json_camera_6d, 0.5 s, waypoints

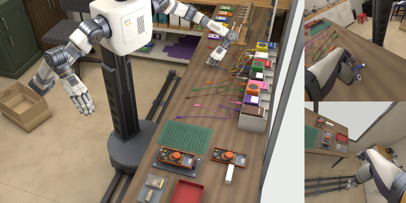R -286 9 1323, 7 75 66, 67 46 -58, 96, tips 15 -12 123, 21 106 124, 4 106 125, -13 107 122, -28 104 102. L 383 -254 2090, -20 56 80, 66 -53 53, 12, tips 17 -28 106, 17 -66 108, 7 -44 74, -10 -40 66, -21 -39 60. Base. Camera 1237, -6 -75 -66
{"right": {"position": [-0.286, 0.009, 1.323], "rotation": [0.741, -0.481, 0.468, 0.668, 0.460, -0.584], "gripper": 0.096, "thumb": [0.015, -0.012, 0.123], "index": [0.021, 0.106, 0.124], "middle": [0.004, 0.106, 0.125], "ring": [-0.013, 0.107, 0.122], "little": [-0.028, 0.104, 0.102]}, "left": {"position": [0.383, -0.254, 2.090], "rotation": [-0.726, -0.634, 0.265, 0.658, -0.530, 0.535], "gripper": 0.012, "thumb": [0.017, -0.028, 0.106], "index": [0.017, -0.066, 0.108], "middle": [0.007, -0.044, 0.074], "ring": [-0.010, -0.040, 0.066], "little": [-0.021, -0.039, 0.060]}, "base": [0.000, 0.000, 0.000]}

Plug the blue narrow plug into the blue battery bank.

{"right": {"position": [-0.286, 0.009, 1.323], "rotation": [0.741, -0.481, 0.469, 0.669, 0.460, -0.584], "gripper": 0.096, "thumb": [0.015, -0.012, 0.123], "index": [0.021, 0.106, 0.124], "middle": [0.004, 0.106, 0.125], "ring": [-0.013, 0.107, 0.122], "little": [-0.028, 0.104, 0.102]}, "left": {"position": [0.379, -0.242, 2.106], "rotation": [-0.727, -0.634, 0.265, 0.657, -0.531, 0.535], "gripper": 0.011, "thumb": [0.017, -0.028, 0.107], "index": [0.017, -0.066, 0.108], "middle": [0.007, -0.044, 0.074], "ring": [-0.010, -0.041, 0.066], "little": [-0.021, -0.039, 0.060]}, "base": [0.000, 0.000, 0.000]}
